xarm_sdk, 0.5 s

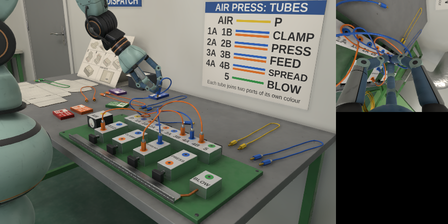R 347 -250 169, 29 -60 -75, -10 -80 59, 9, tips 0 -17 146, 10 1 144, -10 2 145. Base. Camera -382 -778 406, 78 52 -34, 55 -83 0
arm.set_servo_cartesian([347.0, -249.8, 168.7, 141.5, -17.0, 5.8])
arm.set_gripper_position(54)
arm.move_thumb(0.0, -17.4, 146.3)
arm.move_index(9.8, 0.9, 144.1)
arm.move_middle(-10.1, 2.2, 144.8)
base.move(0.0, 0.0, 0.0)

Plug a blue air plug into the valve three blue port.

arm.set_servo_cartesian([335.1, -313.8, 128.7, 127.1, -7.9, 0.4])
arm.set_gripper_position(0)
arm.move_index(-4.9, -0.6, 135.4)
arm.move_middle(2.8, 1.3, 138.6)
base.move(-0.1, -0.1, 0.0)
